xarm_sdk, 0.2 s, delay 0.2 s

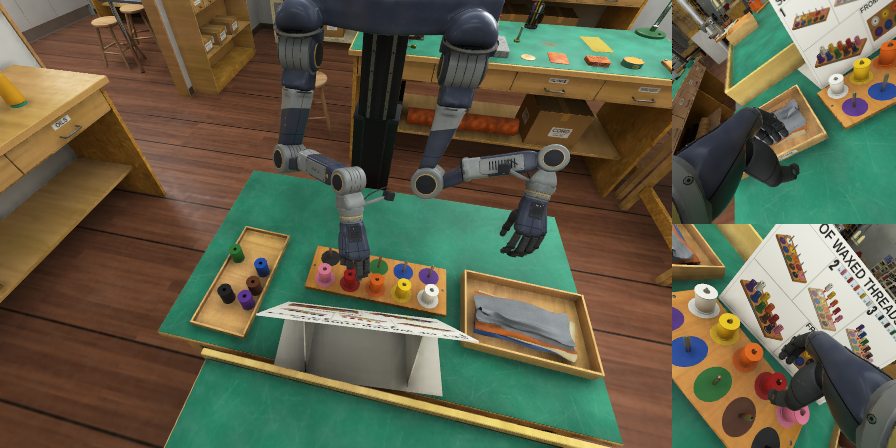R 467 40 114, 0 0 -100, 93 36 1, 50, tips 15 14 125, 23 79 125, 6 79 125, -10 40 66, -22 39 60. L 327 424 151, 0 -12 -99, -100 0 0, 47, tips 15 -16 124, 21 -78 125, 4 -78 125, -13 -78 122, -28 -80 109. Base. Camera 924 78 836, -62 -14 -77, -22 98 0
right.set_servo_cartesian([467.2, 39.8, 113.6, 179.7, -0.1, 111.0])
right.set_gripper_position(440)
right.move_thumb(15.4, 14.3, 124.8)
right.move_index(23.4, 78.8, 125.1)
right.move_middle(6.2, 79.2, 125.3)
right.move_ring(-10.0, 39.9, 66.0)
right.move_little(-21.7, 38.7, 59.9)
left.set_servo_cartesian([327.2, 424.5, 151.5, -179.9, -7.0, -89.8])
left.set_gripper_position(413)
left.move_thumb(15.2, -16.2, 124.3)
left.move_index(21.3, -77.6, 125.1)
left.move_middle(3.8, -78.0, 125.1)
left.move_ring(-12.5, -78.2, 121.8)
left.move_little(-27.5, -80.2, 109.2)
base.move(0.0, 0.0, 0.0)

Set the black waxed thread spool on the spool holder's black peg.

right.set_servo_cartesian([477.8, -42.0, 113.9, 180.1, -0.1, 107.2])
right.move_thumb(15.4, 14.4, 124.8)
right.move_middle(6.1, 78.7, 125.2)
right.move_ring(-10.0, 39.9, 66.1)
right.move_little(-21.4, 38.6, 59.9)
left.set_servo_cartesian([327.3, 424.5, 151.4, -179.9, -6.9, -89.8])
left.set_gripper_position(410)
left.move_thumb(15.5, -16.3, 124.3)
left.move_index(21.2, -77.7, 125.1)
left.move_ring(-12.5, -78.4, 121.8)
left.move_little(-27.5, -80.3, 109.1)
base.move(-0.1, 0.1, 0.0)
